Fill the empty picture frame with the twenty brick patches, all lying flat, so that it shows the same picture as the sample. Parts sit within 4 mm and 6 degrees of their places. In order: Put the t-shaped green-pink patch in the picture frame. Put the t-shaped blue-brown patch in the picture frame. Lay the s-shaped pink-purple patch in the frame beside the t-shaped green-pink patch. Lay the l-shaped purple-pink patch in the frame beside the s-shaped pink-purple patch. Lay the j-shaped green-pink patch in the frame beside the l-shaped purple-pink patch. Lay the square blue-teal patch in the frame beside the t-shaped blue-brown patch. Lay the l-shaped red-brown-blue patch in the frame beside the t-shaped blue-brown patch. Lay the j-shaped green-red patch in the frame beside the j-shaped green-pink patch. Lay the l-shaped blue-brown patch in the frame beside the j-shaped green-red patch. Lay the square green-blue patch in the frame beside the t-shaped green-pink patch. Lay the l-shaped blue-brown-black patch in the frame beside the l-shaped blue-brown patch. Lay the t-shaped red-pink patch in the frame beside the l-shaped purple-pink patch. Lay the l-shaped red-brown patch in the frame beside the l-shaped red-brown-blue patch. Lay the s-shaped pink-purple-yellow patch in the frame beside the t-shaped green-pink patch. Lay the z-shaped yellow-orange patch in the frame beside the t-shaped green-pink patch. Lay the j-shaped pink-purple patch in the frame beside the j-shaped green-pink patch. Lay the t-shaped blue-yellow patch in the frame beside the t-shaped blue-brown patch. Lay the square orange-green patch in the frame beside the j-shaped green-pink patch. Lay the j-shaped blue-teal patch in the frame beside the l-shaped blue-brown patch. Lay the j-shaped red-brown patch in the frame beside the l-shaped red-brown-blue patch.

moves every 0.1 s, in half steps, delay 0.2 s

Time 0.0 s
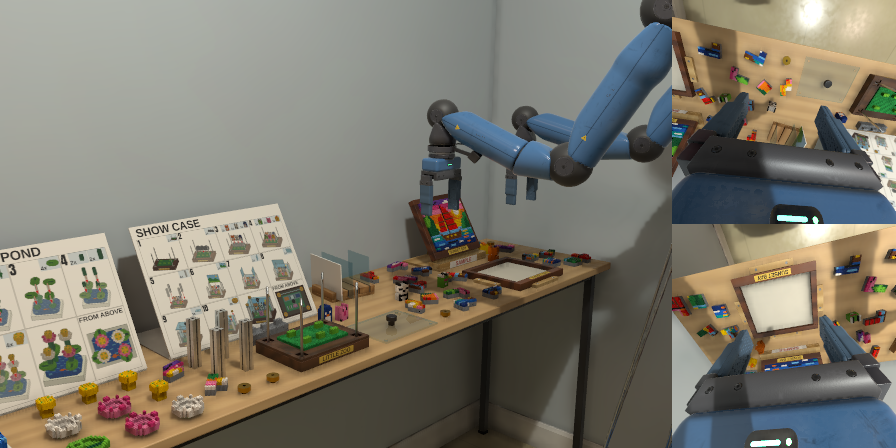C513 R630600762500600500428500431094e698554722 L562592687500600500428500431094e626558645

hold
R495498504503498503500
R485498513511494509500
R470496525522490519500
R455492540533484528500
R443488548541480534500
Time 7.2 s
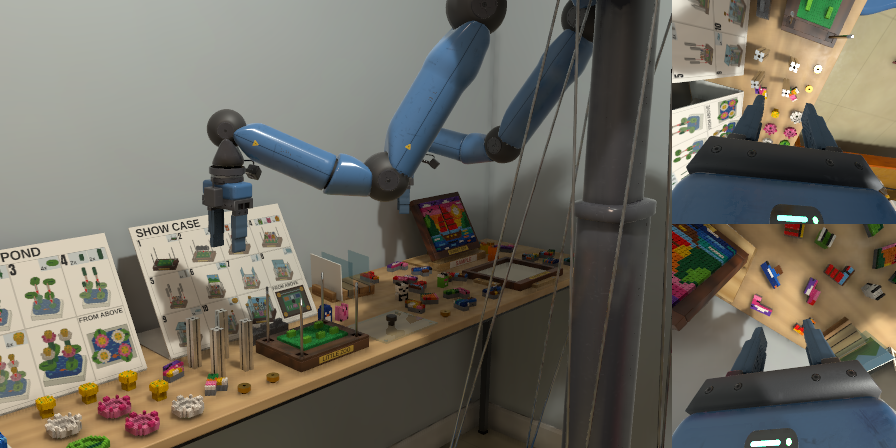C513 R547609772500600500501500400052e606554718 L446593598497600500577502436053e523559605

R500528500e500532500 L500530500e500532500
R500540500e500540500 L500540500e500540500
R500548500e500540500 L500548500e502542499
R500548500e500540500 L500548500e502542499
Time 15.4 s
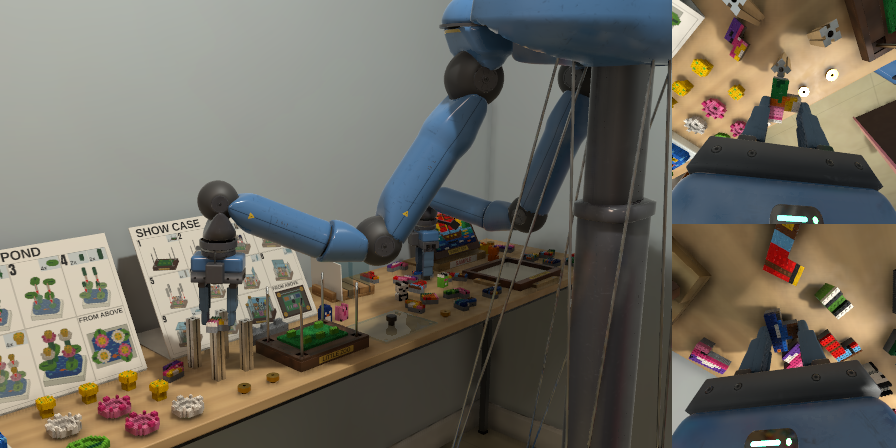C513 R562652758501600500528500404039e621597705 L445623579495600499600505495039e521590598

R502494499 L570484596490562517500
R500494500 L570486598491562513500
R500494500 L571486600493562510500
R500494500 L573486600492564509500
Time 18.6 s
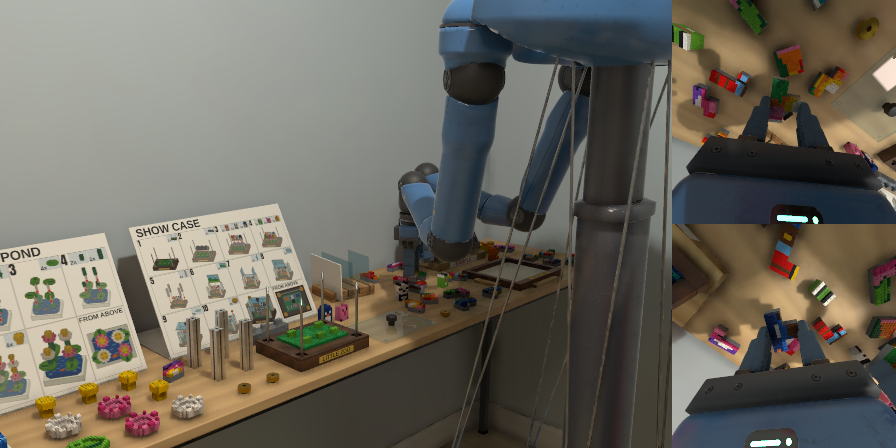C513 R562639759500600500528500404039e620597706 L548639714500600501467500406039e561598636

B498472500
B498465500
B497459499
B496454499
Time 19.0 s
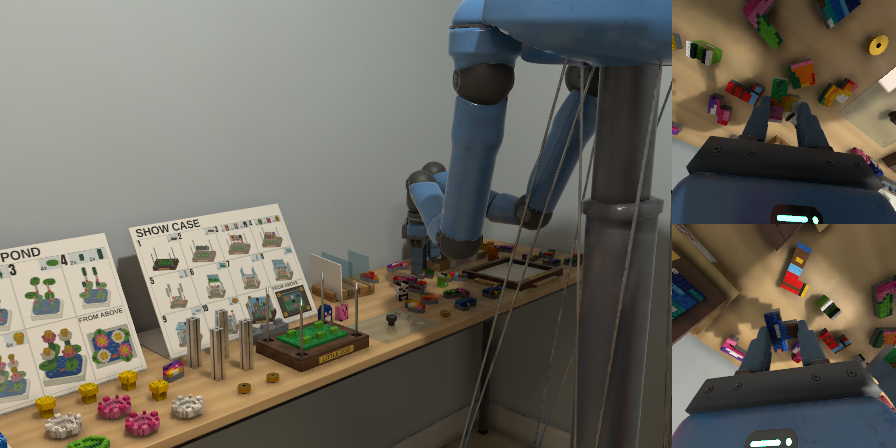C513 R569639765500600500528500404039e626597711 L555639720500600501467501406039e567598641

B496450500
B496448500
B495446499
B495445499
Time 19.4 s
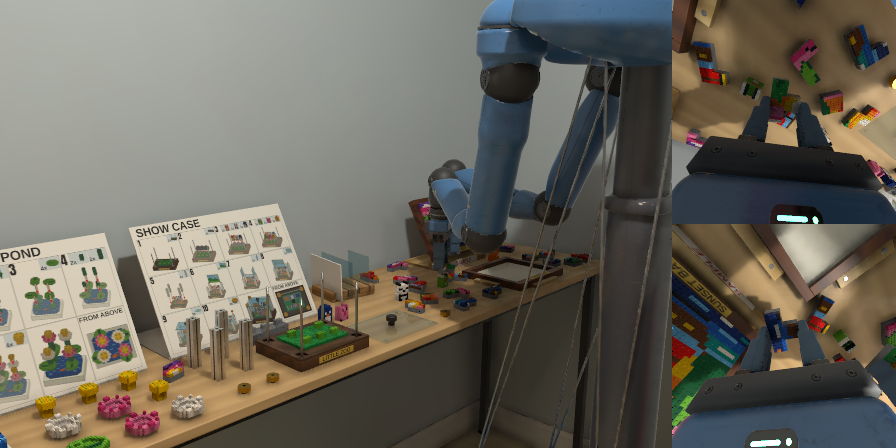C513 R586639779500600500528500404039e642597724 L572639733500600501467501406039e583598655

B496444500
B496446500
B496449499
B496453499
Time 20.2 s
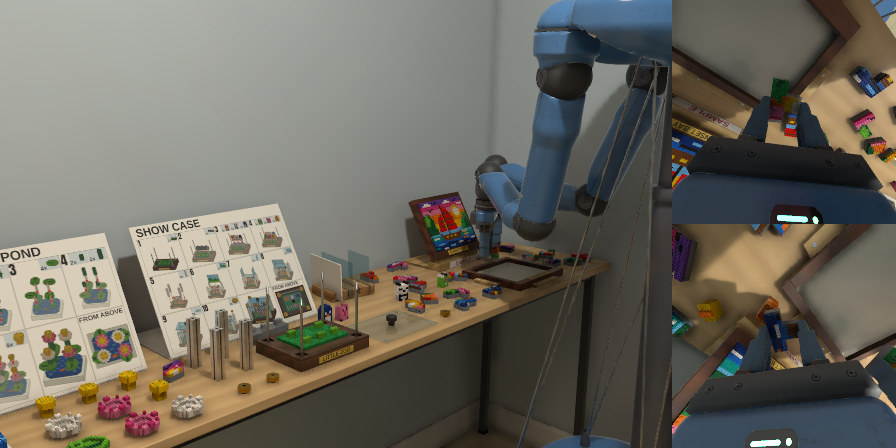C513 R623639809500600500527500404039e681597756 L609639764500600500467500406039e622598687

B499485500
R498498499502500499500 B500493499
hold
hold
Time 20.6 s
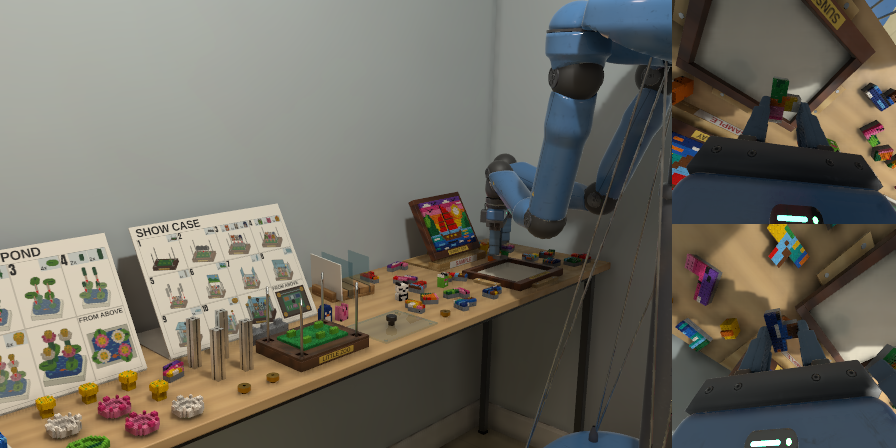C513 R629639814500600500527500404039e687597760 L615639769499600500467500406039e628598691

hold
hold
hold
hold
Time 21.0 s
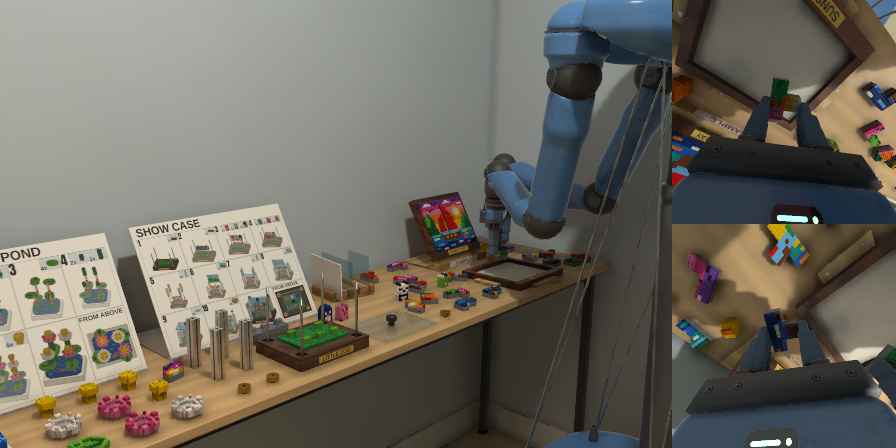C513 R628639813500600501527501404039e686597760 L614639768500600501467501406039e627598691

hold
R499500498
hold
hold
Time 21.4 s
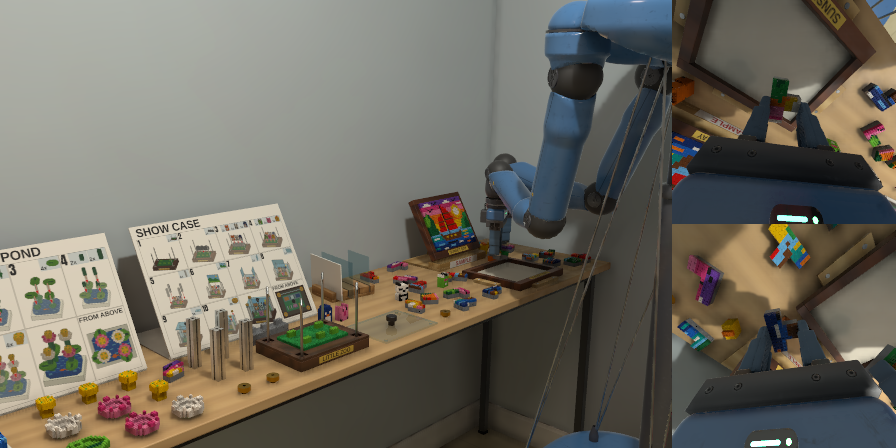C513 R629639814500600501527501404039e686597760 L615639769500600500467500406039e627598691

R513498496 L506500507500504500500
R531498491 L515502514500508500500
R560498483 L527504528500516500500
R590498474 L541508540500524500500
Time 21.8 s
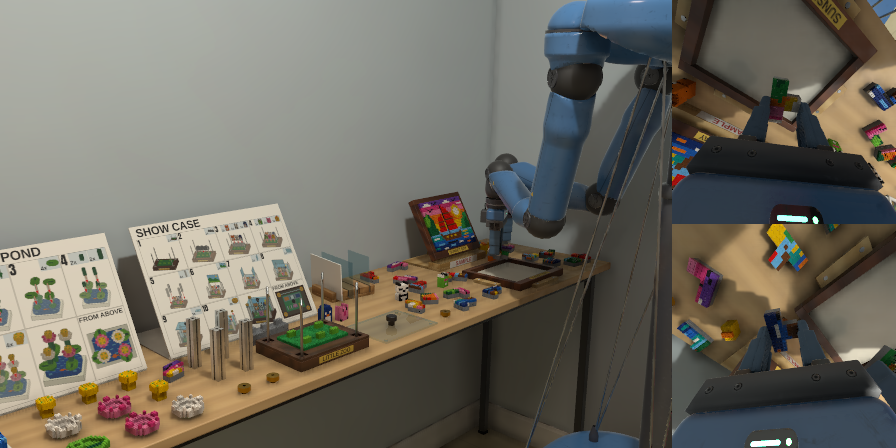C513 R631639813500600501527501404039e687597760 L616639770500600501465500406039e628598692

R611498467 L548508551500528500500
R619498465500500500500 L553510553500530500500
R621498465 L553510553500532500500
R621500465 L551510552500532500500
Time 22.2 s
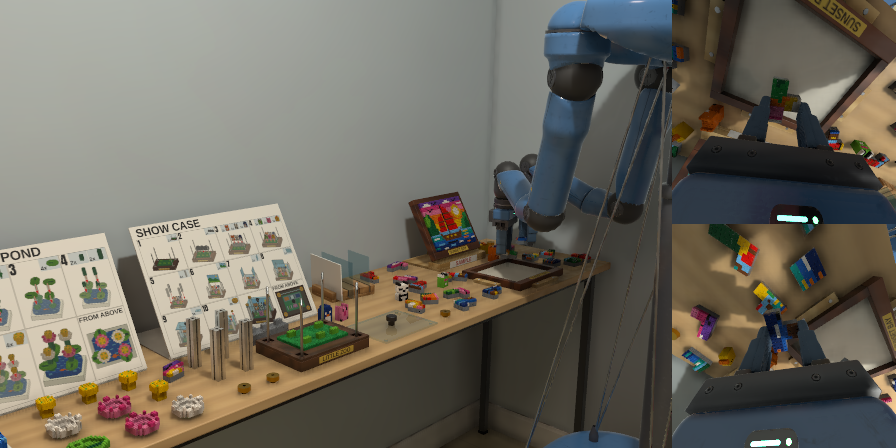C513 R652639807499600501527501404039e700601750 L625641779500600500448500415039e629595699

R618500463 L540512545502526499500
R613498465499500496500 L530516533502518499500
R590498474 L518514520499512498500
R560500483 L507510508
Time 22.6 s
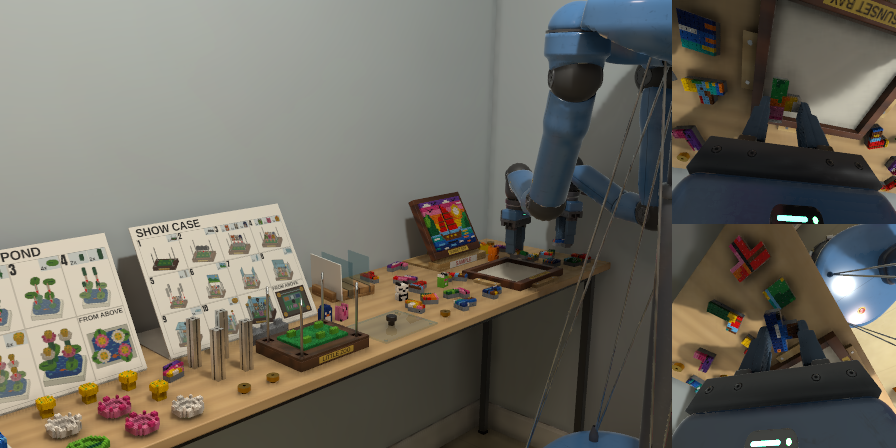C513 R678638799499600501527501404039e713602732 L635644790499600500431500428039e633590709

R531500491 L501508502502500499500
hold
hold
hold
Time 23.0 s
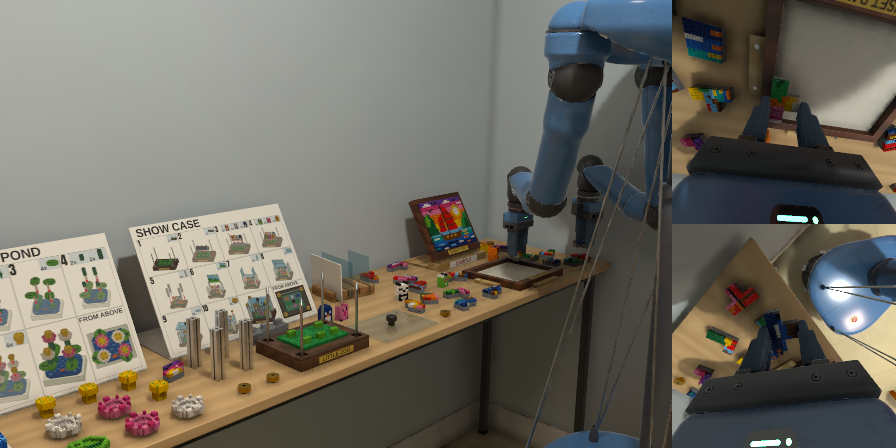C513 R690638795500600500527500404039e715601723 L636646792500600500428500430039e634589712

hold
hold
R500500500 L498504501
L496508501
L499510502
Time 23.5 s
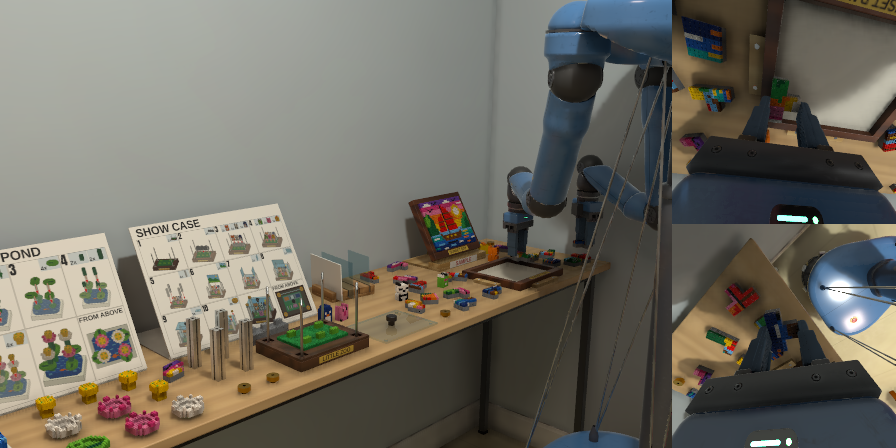C513 R689638796500600500527500404039e715601723 L636646792500600500428500430039e634589712

L500510500
L500510500
L500512500
L500510500
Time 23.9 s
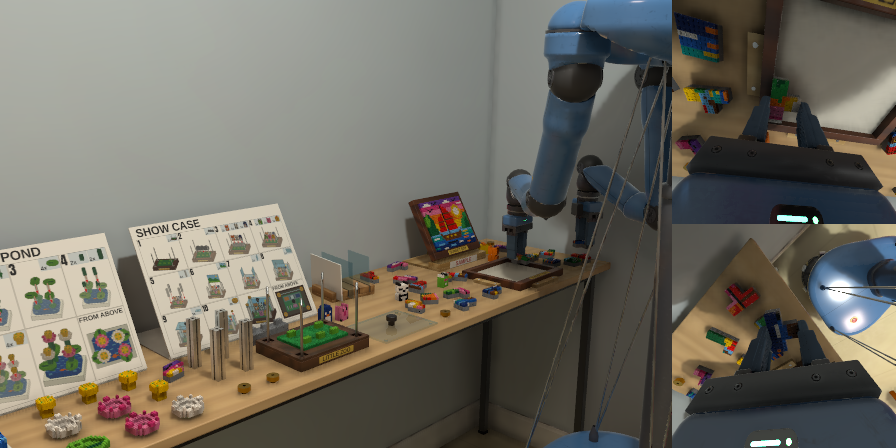C513 R689638796500600500527500404039e715601723 L636649792500600500428500430039e634589712

L500510500
L500510500
L500506500
hold
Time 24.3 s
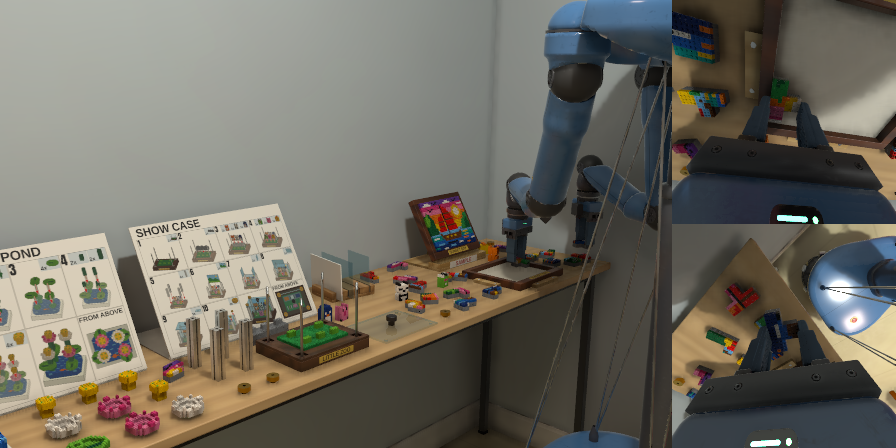C513 R689638796500600500527500404039e715601723 L636651792500600500428500430039e633589712

hold
L502506499
L502510499
L502512499
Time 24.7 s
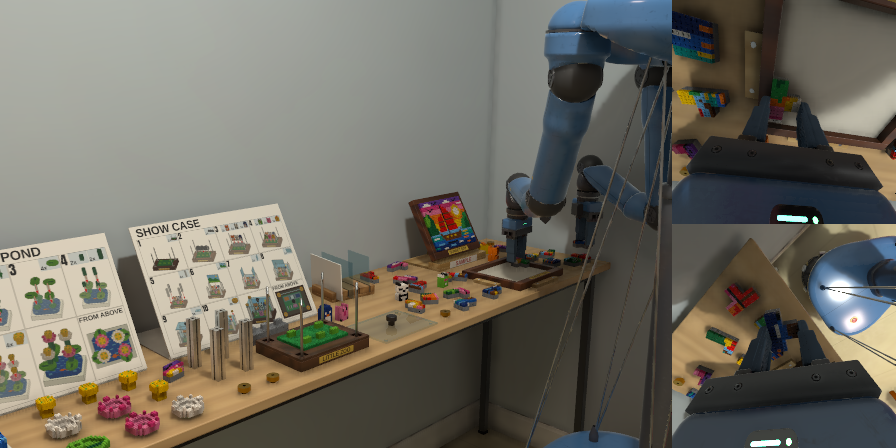C513 R689638796500600500527500404039e715601723 L636651792500600500428500430039e633589712

hold
hold
L500500500
hold
hold
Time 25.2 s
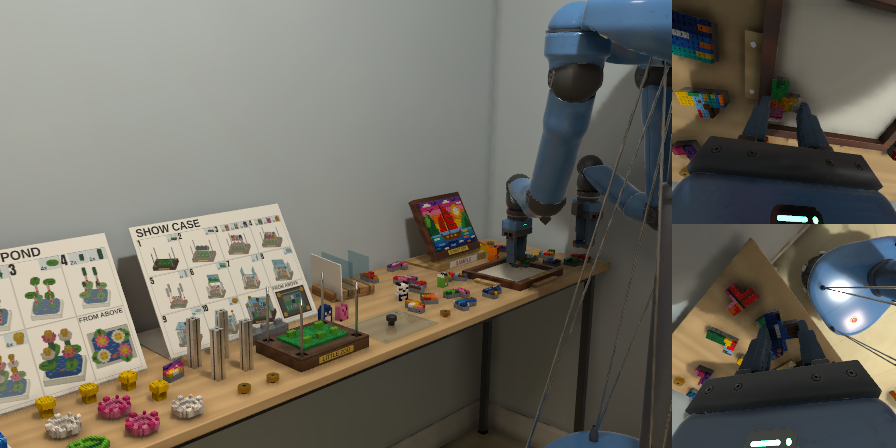C513 R689638795500600500527500404039e715601723 L636652792500600500428500430039e633588712

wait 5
L500500500500500500514
hold
hold
hold
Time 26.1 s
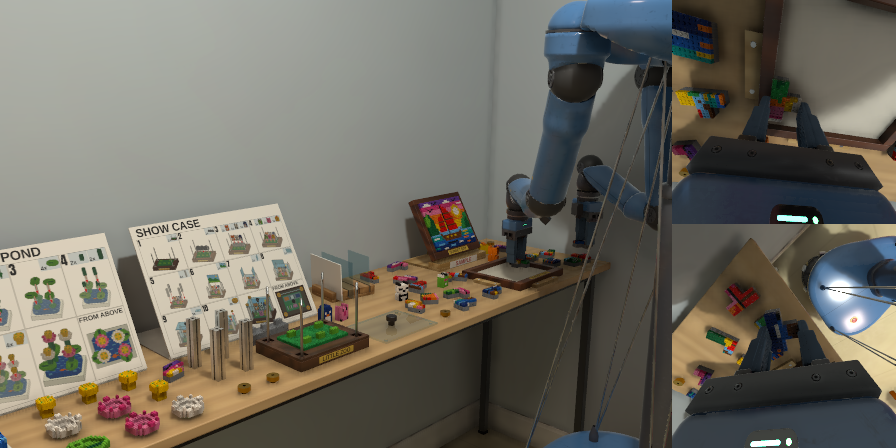C513 R689638796500600500527500404039e715601723 L636652792500600500428500430039e633589712

R499500498498502501500 L500498500
R494500495498510501500 L499496498
R487500491500522500500 L499492498
R475500484500542500500 L485482492
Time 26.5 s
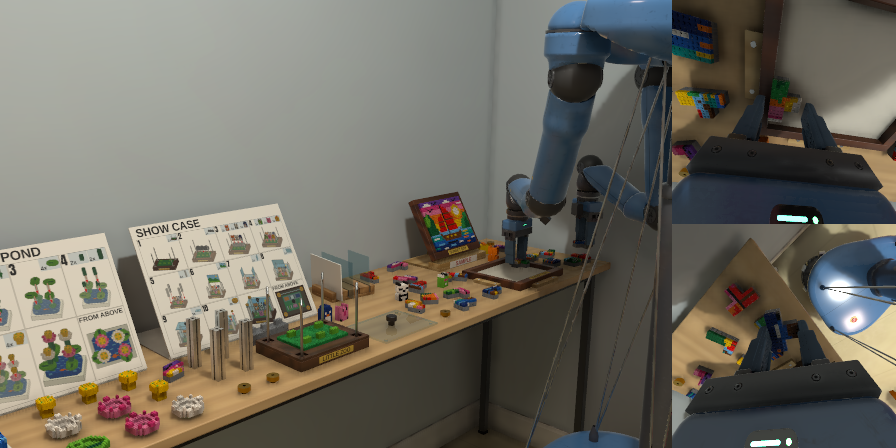C513 R689638795500600500527500404039e715601723 L636652792500600500428500430053e633589712

R464500477501560502500 L466474483500498500500
R458500471501570502500 L437476470500496500500
R454500470500576500500 L413482459498492501500
R452500470500578500500 L397486453498490501500
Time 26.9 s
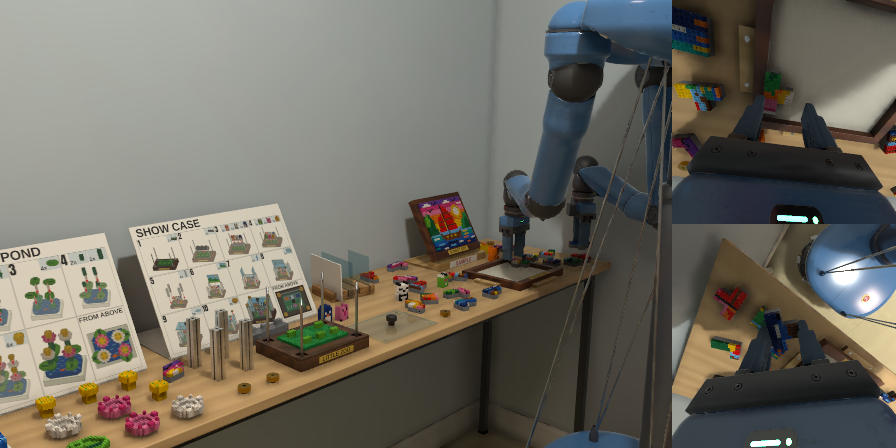C513 R684639792500600500496500400039e717601723 L632648791500600501429500430053e632590710

R454502470501578502500 L392488452500492500500
R456502471499578502500 L392490452500492500500
R456500471498578501500 L392490450498490501500
R454500470500578500500 L390492451499490502500
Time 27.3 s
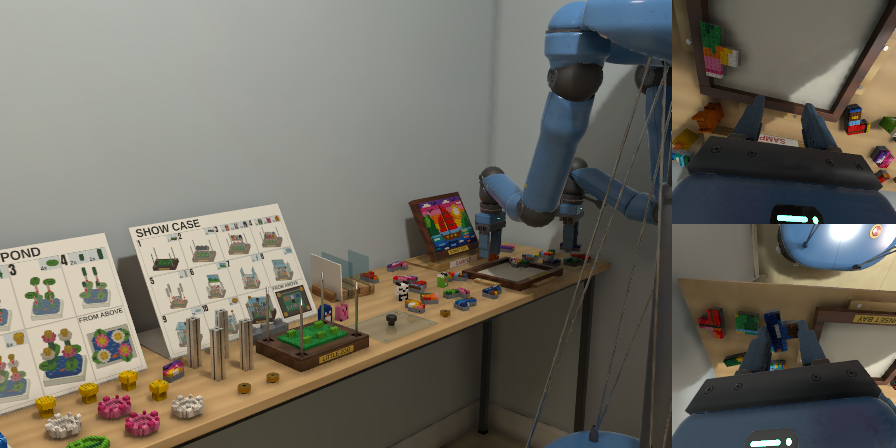C513 R674639785500600501441501419039e721601724 L611645781500600500433501426053e625594702

R454502470501576502500 L392496450499492502500
R454502472499576502500 L392498450500492500500
R456504471499578502500 L390500453500490500500
R456508469500578500500 L390500453499490502500
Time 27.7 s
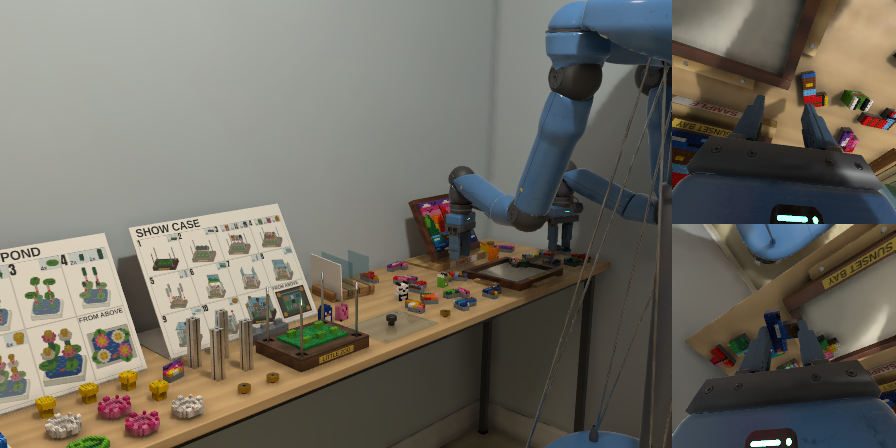C513 R662639778500600501404500473039e722601729 L583643768500600500439500421053e616595696

R454512470500578500500 L392500452499492502500
R454512472499578502500 L399504454500492500500
R456512471499576502500 L409510460500492500500
R464516475500564500500 L438522472
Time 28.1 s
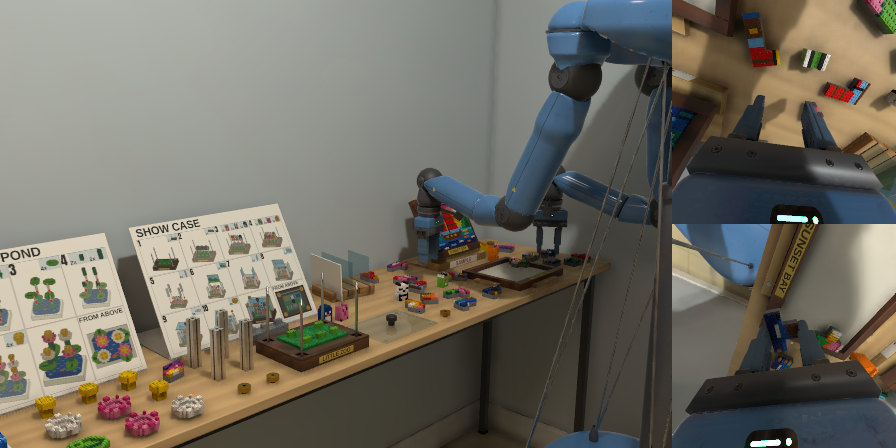C513 R653641772500600501403500525039e720602733 L562643759500600500444500417053e609594695

R472518481500550500500 L466532485499498502500
R485516490500530500500 L488530493
R494512495501512502500 L498520499501498502500
R499506498
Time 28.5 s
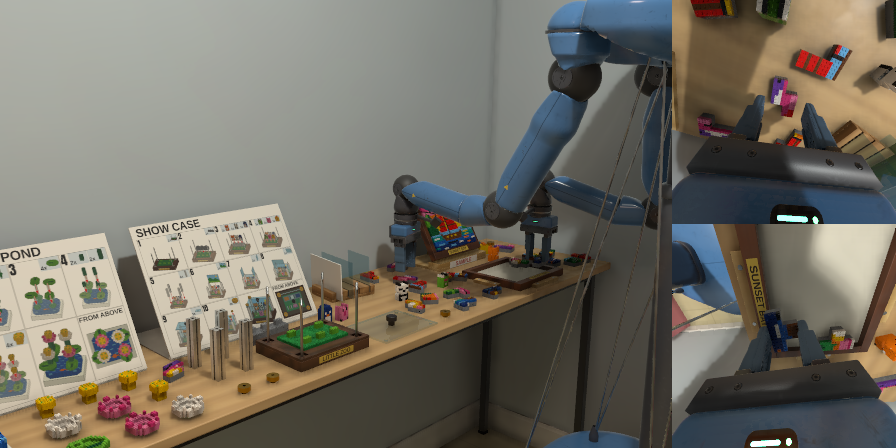C513 R645645767500600501426500568039e717602736 L547648752500600499448500415053e602592695

R502502499 L502502499
hold
hold
R500500500
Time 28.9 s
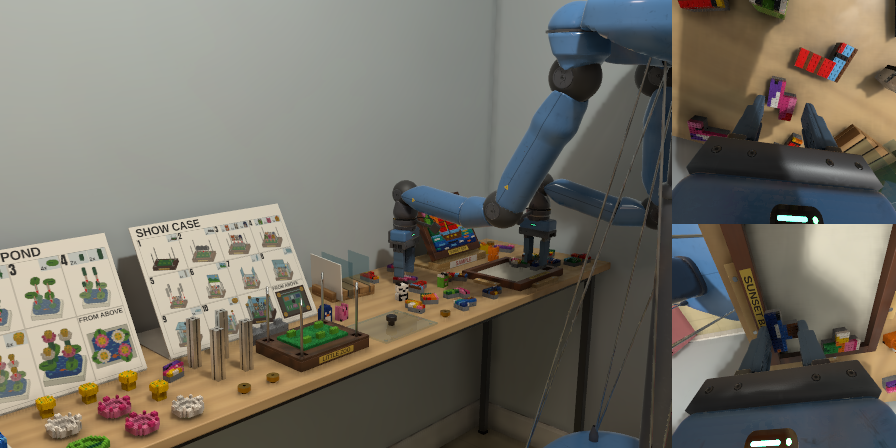C513 R644646766500600501430499571039e717602736 L547651752500600500448500414053e602592695

hold
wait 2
R500504500 L502500501500502500500
R502508499
R502510499 L504500501500502500500
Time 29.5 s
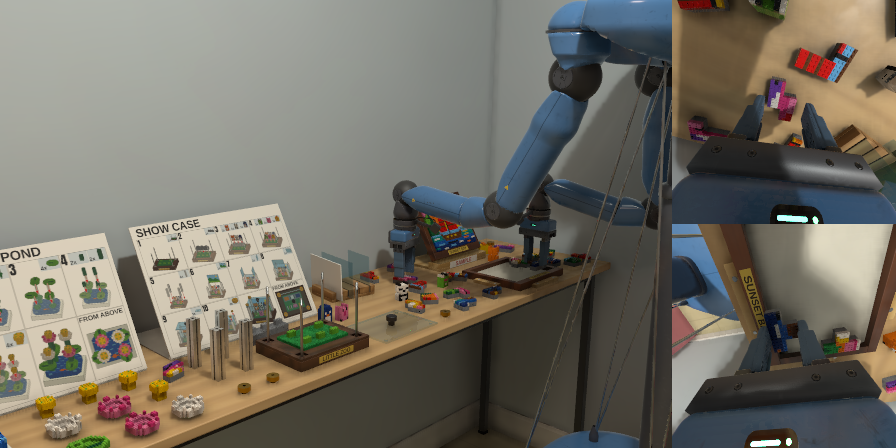C513 R644647766500600501430499571039e717602736 L547651752500600500448500415053e602592695

R502510499 L504500501500504500500
R502510499 L502502501
R500510500 L502506501
R500508500 L500508500
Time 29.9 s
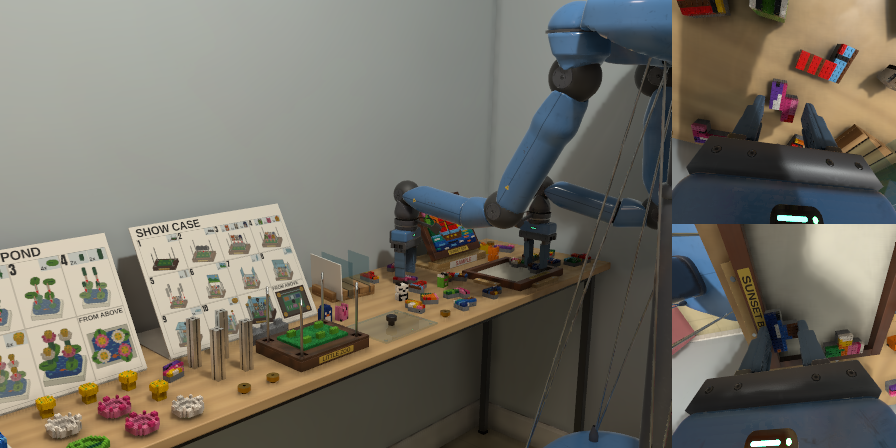C513 R644649766500600501430499571039e718602735 L548651752500600500446500416053e603592695

R500508500 L500510500
R500510500 L500510500
R500508500 L500510500
hold
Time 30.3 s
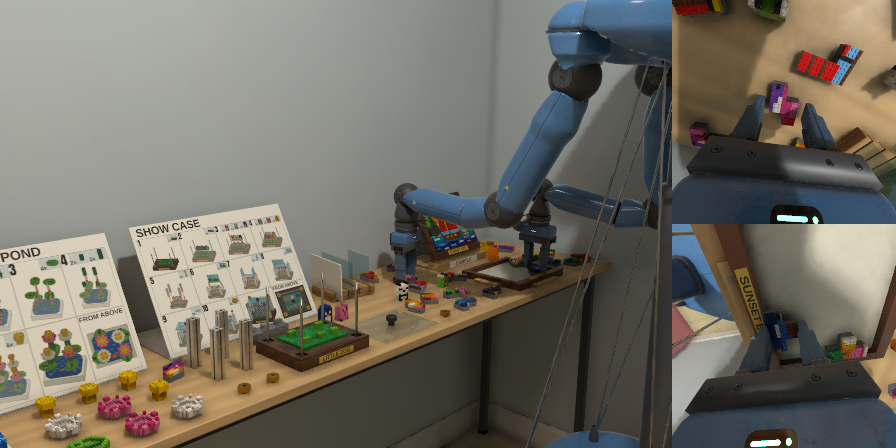C513 R644652766500600501430499571039e718602735 L548653753500600500446500416053e603592695

hold
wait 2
R500500500500500500514 L502500499500500500478
hold
L500500500
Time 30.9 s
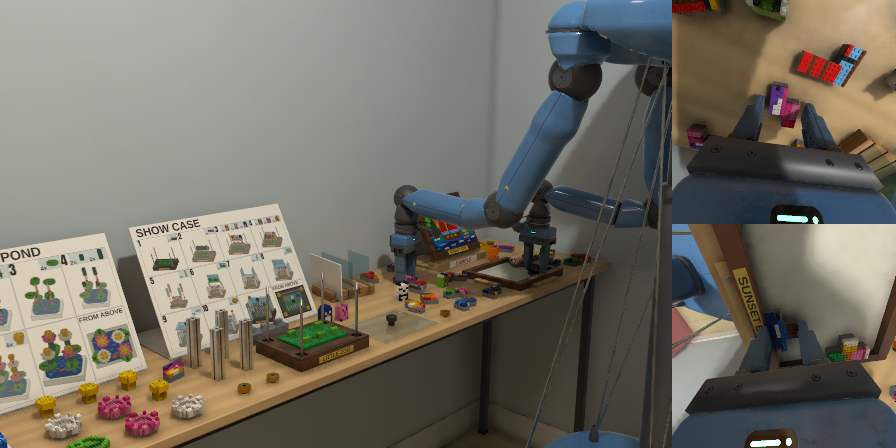C513 R644652766500600501430499571039e718602735 L548654753500600500446500416053e603592695

hold
hold
hold
L500498500
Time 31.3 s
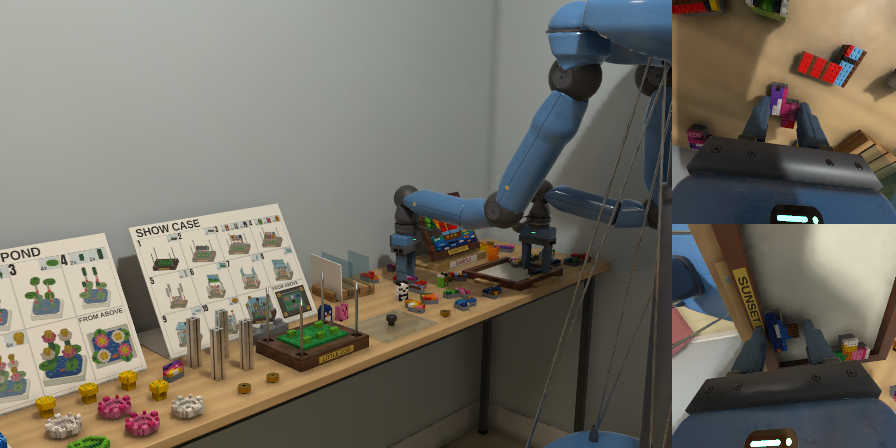C513 R644652766500600501430499571053e718602735 L548654753500600500446500416039e603592695

R500492500 L500490500
R501484502500498500500 L500480500
R501474516499490498500 L502462499
R501468537499476498500 L505446503500498500500
R499472567500456500500 L522444510500488500500
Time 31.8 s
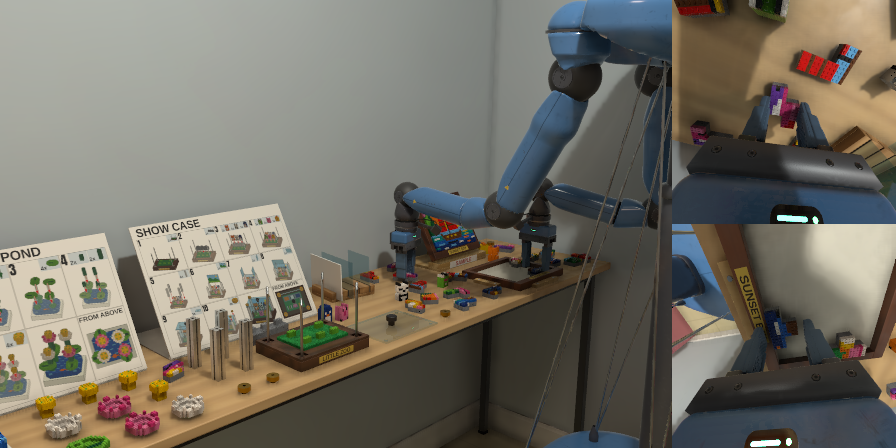C513 R644649768500600501428500569053e717602736 L548649753500600500446500416039e603592695

R496478595500438500500 L545450520500476500500
R498482609499430498500 L575470534499464498500
R498486613499426498500 L597486547499452498500
R498490615500424500500 L608496550500444500500
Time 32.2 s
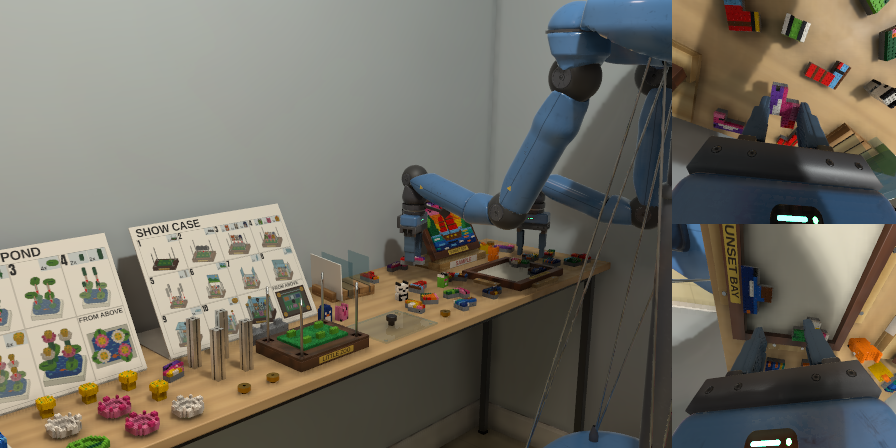C513 R644643787500600500405500532053e707602741 L558639757500600500462500408039e607593695

R499494617500422500500 L613500550500442500500
R496498616502422499500 L613500550501442498500
R496500616502424499500 L611500551501442498500
R496500616502424499500 L611504551500442500500
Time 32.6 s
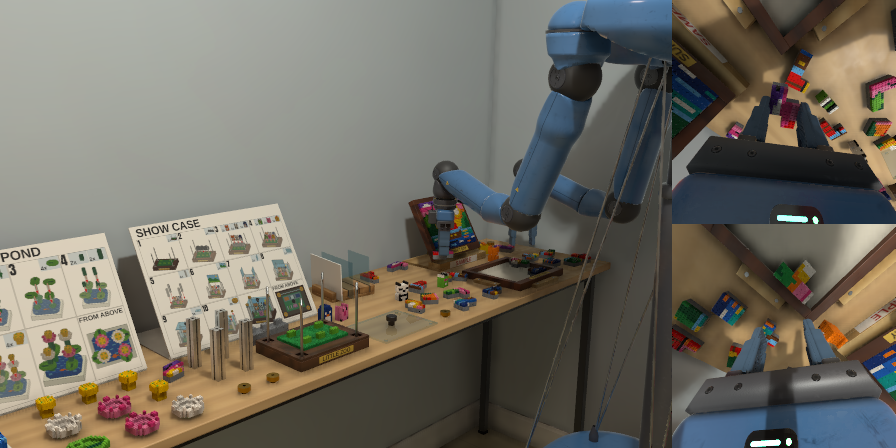C513 R644642813500600500403500474053e696600754 L583639768500600500504500400039e616595697

R496500614502424499500 L611508553500444500500
R497506605500430500500 L611512551502444499500
R499514590500442500500 L606516550502444499500
R498524559502462499500 L591522542501452498500
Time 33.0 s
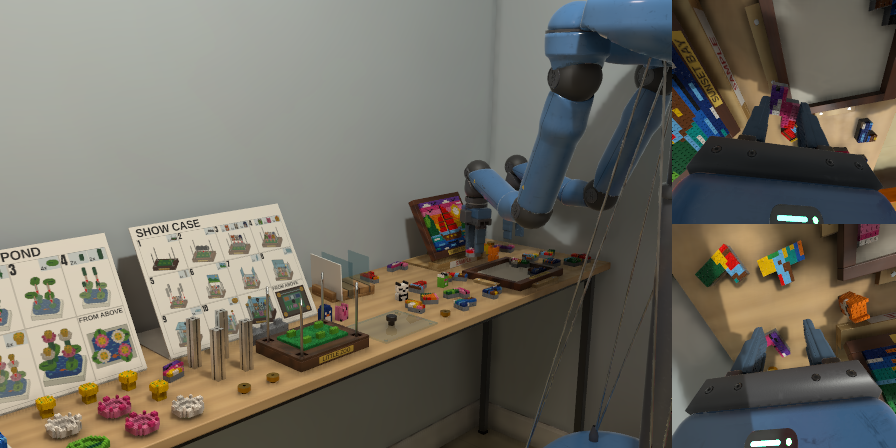C513 R643642835500600500428500431053e689595767 L604640779499600499541500409039e622594701

R498532528502480499500 L570524532501464498500
R498528509 L538520516502478499500
R498516501502498501500 L514514506
R499508498 L502506501500498500500
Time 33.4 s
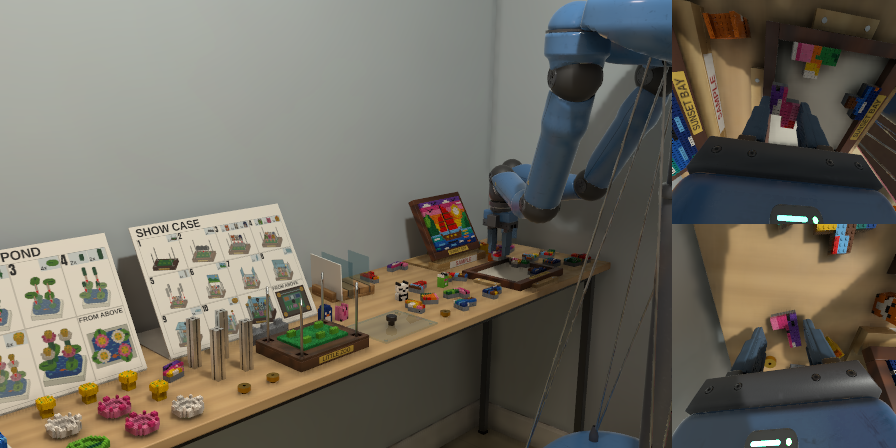C513 R643648846501600500448500415053e685590778 L623645787500600499568500427039e628592707

R499502498500500500500 L500500500
hold
L500500500
hold
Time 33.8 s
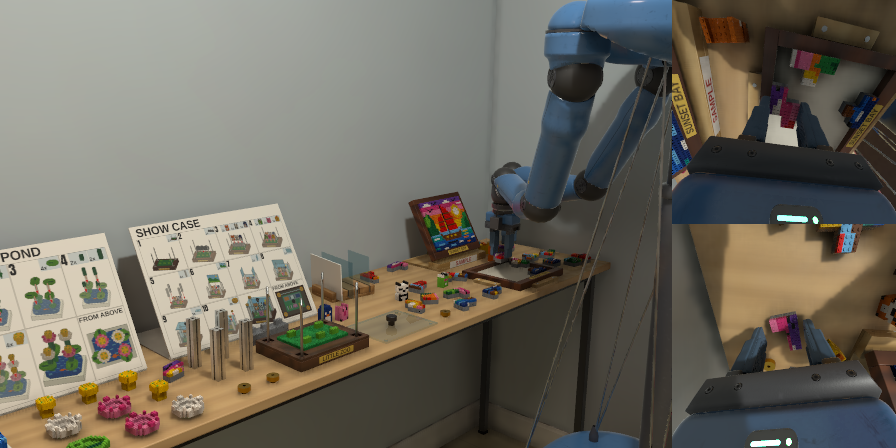C513 R643650846500600500448500415053e685590778 L624646787500600500570500428039e629591708

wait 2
R500502500 L500502500
R500506500500498500500 L500504500
R500508500 L498506501
R499508498500498500500 L498508501
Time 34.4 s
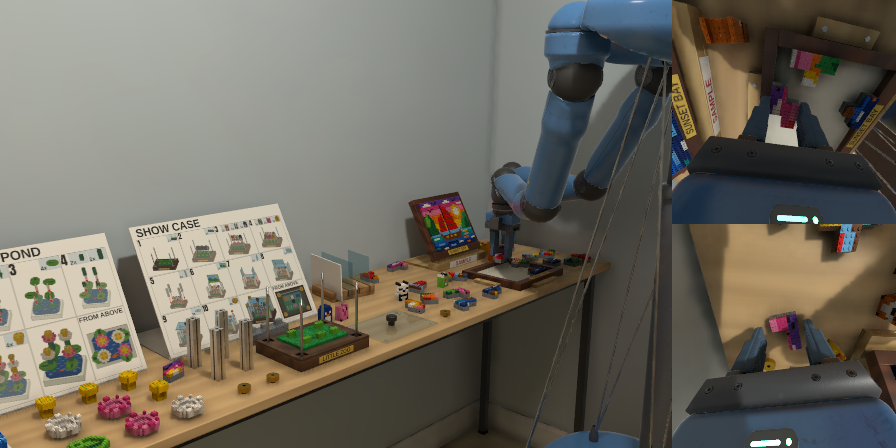C513 R643650846500600500448500415053e685590778 L623647787500600500570500428039e629591708

R499510498 L500510500
R499510498500498500500 L502510499
R500506500 L500510500
R500506500 L500510500502498499500
